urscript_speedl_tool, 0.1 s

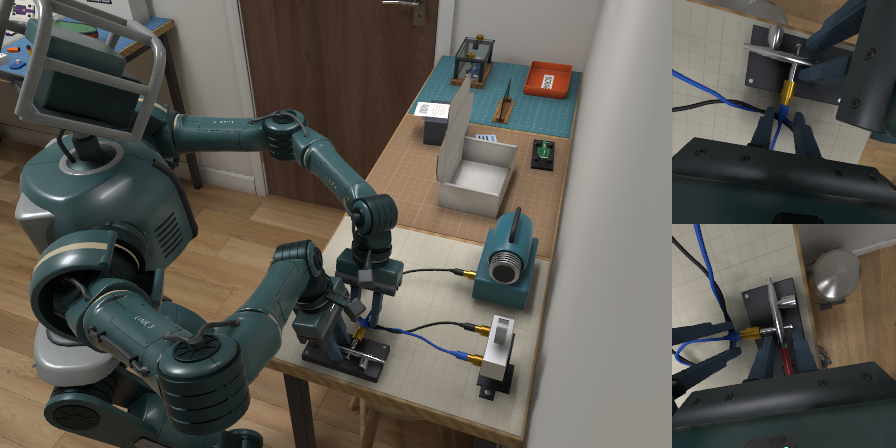R -26 795 615, 27 96 -3, -38 8 -92, 26. L 21 796 680, -10 97 -24, -92 0 38, 26. Base. Camera 1684, -3 64 77, 100 4 0

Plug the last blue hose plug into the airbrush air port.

speedl(in_tool([-0.006, 0.017, -0.172, 0.00, 0.00, 0.00]), a=5) # right
rq_move(140) # right
speedl(in_tool([-0.018, 0.038, -0.173, 0.00, 0.00, 0.00]), a=5) # left
rq_move(138) # left
set_base([0.000, 0.000, 0.00])
